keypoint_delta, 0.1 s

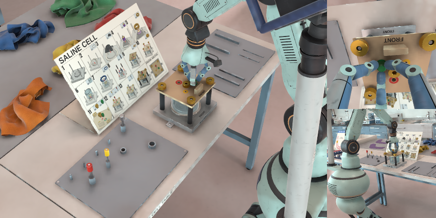R 100 967 1125, 1 100 0, -94 1 -33, 15, tips 0 -15 146, 13 7 146, -14 7 147. Base. Camera 1100, 0 70 71, 100 1 0

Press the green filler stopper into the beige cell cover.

R498477497507501502491501497t500494500i505503500m495503500 B500500500
